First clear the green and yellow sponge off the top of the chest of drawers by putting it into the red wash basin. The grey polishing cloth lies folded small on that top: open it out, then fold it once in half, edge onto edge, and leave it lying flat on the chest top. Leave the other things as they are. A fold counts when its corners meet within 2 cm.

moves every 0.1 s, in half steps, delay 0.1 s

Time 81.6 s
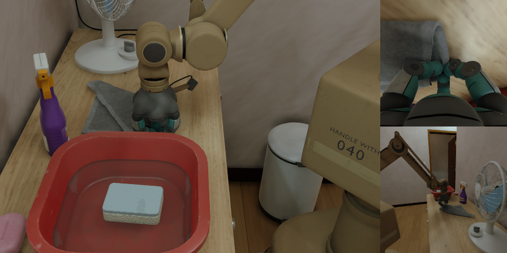C538 R483655442500600500511500401004t500487613i510506613m489506613e559534451

hold
hold
hold
hold
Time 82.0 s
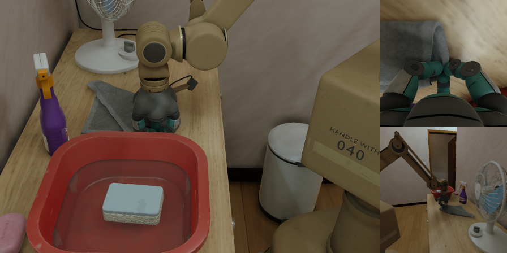C538 R483655442500600500511500401004t500487613i510506613m489506613e559534451

hold
hold
R504480502
R508460504
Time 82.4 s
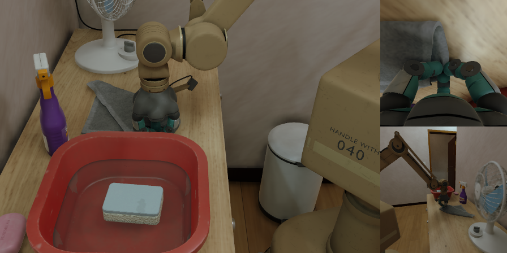C538 R483655442500600500511500401004t500487613i510506613m489506613e559534451

R514444507
R520436507500494500500
R536444511500478500500
R549460518500464500500
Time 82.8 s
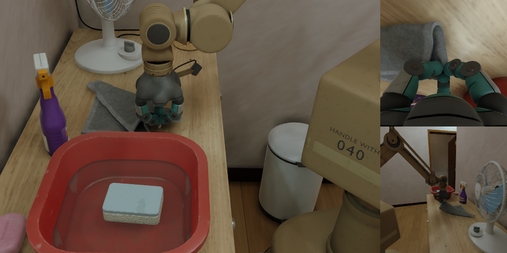C538 R486644443500600500513500401004t500487613i510506613m489506613e565526452

R553492520500456500500i484491482
R551522518500454500500
R541546516500460500500
R533554513500466500500
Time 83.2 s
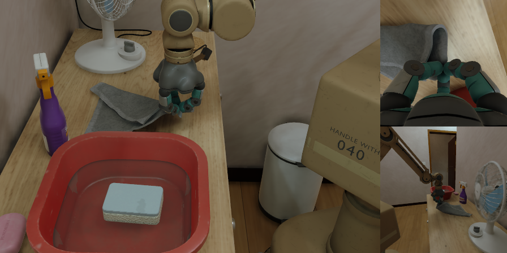C538 R497641447500600500542500409004t500487613i510506613m489506613e571519454

R524548509500474500500
R516534505500482498500
R508516502
hold
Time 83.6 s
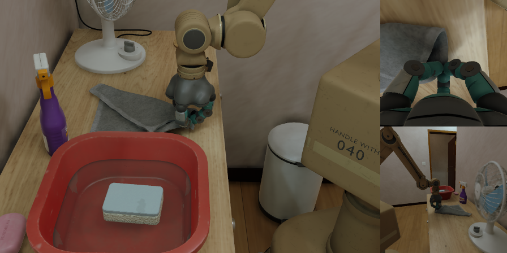C538 R502651449500600500560500420004t500487613i510506613m489506613e567523455

hold
R500500500
hold
Rt500503497i492495491m509495491
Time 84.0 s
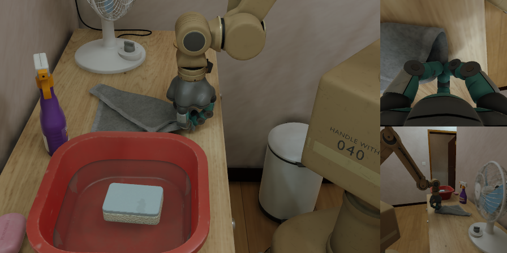C538 R503652449500600500560500420004t500487613i510506613m489506613e567524455

Rt500488503i508505502m493504502
Rt500478506i520512506m481511506
Rt500477506i522513507m479512507
Rt500485504i518510505
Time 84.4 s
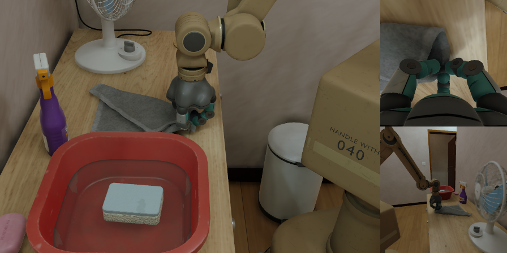C538 R503652449500600500560500420018t500478616i515509615m484509615e567524455

Rt500494501i509505502m491505502
hold
Rm499501500
hold
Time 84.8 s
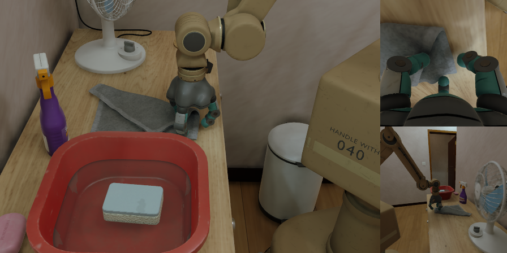C538 R503652449500600500560500420052t500464619i531518620m469518620e567524455

hold
hold
R500496500
R500480500
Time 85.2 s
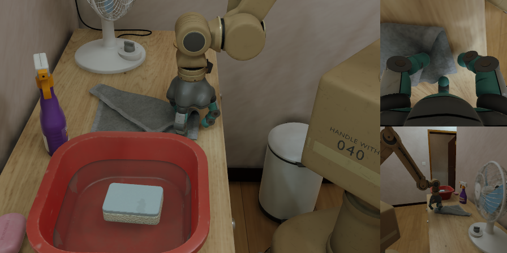C538 R503652449500600500560500420052t500464619i532518620m468518620e567524455

R498462500500502500500
R488446500500512500500
R474444499500526502500t500501500i498499500m501499500
R454462498500546502500t500505500i496497500m504498500
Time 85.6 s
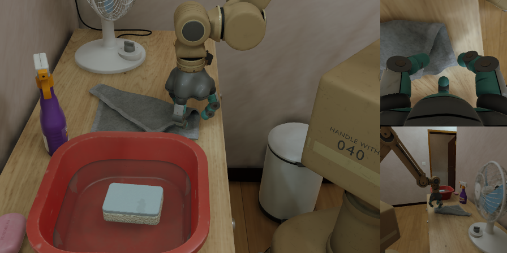C538 R502645449500600500557500418052t500464619i532518620m468518620e571519455

R440484498500562500500
R434496495500566500500t500505500i496497500m504498500
R438498495500562500500t500505500i495497500m504497500
R454500498500548500500t500504500m504497500
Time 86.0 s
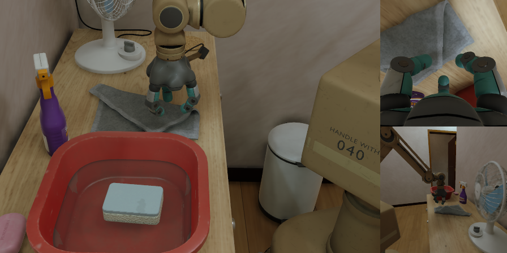C538 R490640448500600500519500402044t500468619i528516620m471516620e569521455

R468500499500532500500t500502499i497498498m503498498
R484500499500516502500t500508496i490494494m510494494
Rt500499500i499500500m501500500
Rt500503499i495497498m505497498
